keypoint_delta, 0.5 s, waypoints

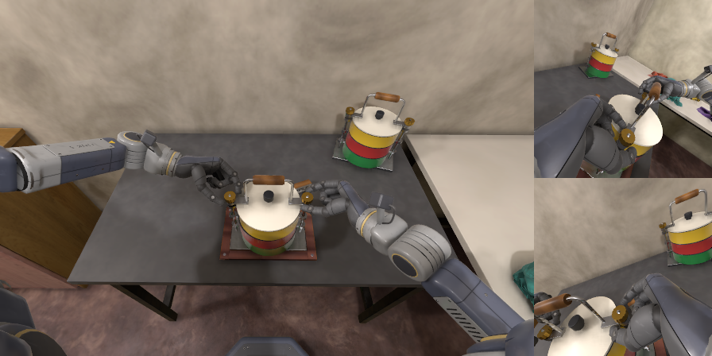R 97 460 323, -84 48 26, 30 1 95, 21, tips 15 22 124, 15 71 126, 6 44 69, -10 41 61, -22 40 55. L -90 459 333, 60 46 -65, -74 0 -68, 20, tips 16 -22 124, 15 -72 125, 6 -43 70, -10 -41 61, -22 -40 56. Base. Head 0 50. Camera 1414, 0 77 64, 100 0 0

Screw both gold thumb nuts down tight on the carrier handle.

R504499524501499454481499449t500501500i500500500m500500505r500500505l501499504 L483499480542502535523502540t500500500i500501500m500499503r500502504l500500502 B500500500 E500500
